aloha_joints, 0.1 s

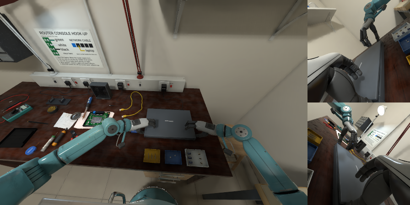R joints 10 35 -11 100 86 -56 -62, 450 -195 800, 20 36 -91, 42 81 41, 58, tips 11 7 124, 21 79 125, 4 79 125. L joints 28 36 -47 104 65 -33 -31, 452 52 798, 20 -36 -91, -42 81 -41, 57, tips 12 -7 124, 21 -79 125, 4 -79 125. Torso joints 288. Base. Head 3 47. Camera 155 5 1344, 68 4 -73, 6 -100 0
[0.488, 0.630, -0.826, 1.815, 1.131, -0.578, -0.538, 0.59, 0.012, -0.007, 0.124, 0.021, -0.079, 0.125, 0.004, -0.079, 0.125, 0.174, 0.618, -0.188, 1.750, 1.503, -0.977, -1.090, 0.60, 0.011, 0.007, 0.124, 0.021, 0.079, 0.125, 0.004, 0.079, 0.125, 0.288, 0.000, 0.000, 0.000, 0.060, 0.815]

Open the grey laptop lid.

[0.489, 0.635, -0.818, 1.835, 1.139, -0.578, -0.527, 0.44, 0.018, -0.021, 0.124, 0.021, -0.079, 0.125, 0.004, -0.079, 0.125, 0.173, 0.622, -0.184, 1.773, 1.506, -0.977, -1.067, 0.44, 0.019, 0.022, 0.124, 0.021, 0.080, 0.126, 0.004, 0.079, 0.125, 0.288, 0.000, 0.000, 0.000, 0.058, 0.815]
